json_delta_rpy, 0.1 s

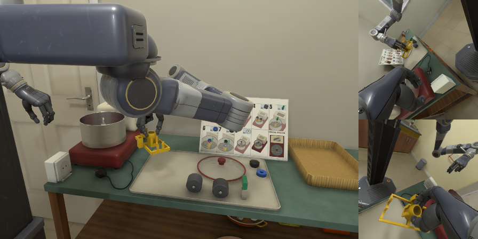R 426 -146 207, 0 0 -100, -47 88 0, 26, tips 15 26 124, 25 66 125, 5 68 125, -10 42 56, -22 42 51. L 378 278 238, 21 1 -98, 0 100 1, 26, tips 15 -26 124, 24 -67 126, 7 -67 125, -10 -40 66, -21 -39 60. Base. Camera -369 -390 542, 93 16 -32, 17 -98 1

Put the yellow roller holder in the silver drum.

{"right": {"position": {"x": 5.7, "y": 9.5, "z": 5.5}, "rotation": {"roll": 0.2, "pitch": -0.4, "yaw": -4.0}, "grip": 0.12}}
